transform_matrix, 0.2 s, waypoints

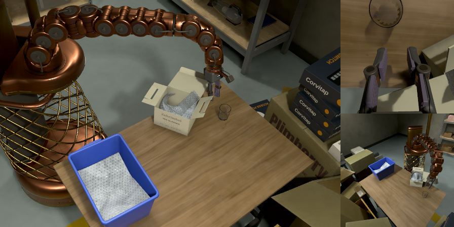R 818 -6 99, 16 -21 -97, -64 -76 6, 30. Camera 717 -1127 1215, -5 66 -75, 99 14 6
matrix: 0.751 -0.641 0.158 0.818 -0.609 -0.765 -0.209 -0.006 0.255 0.060 -0.965 0.099; gripper: 0.030

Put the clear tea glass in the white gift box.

matrix: 0.676 -0.704 0.217 0.840 -0.647 -0.709 -0.281 -0.008 0.351 0.049 -0.935 0.099; gripper: 0.068
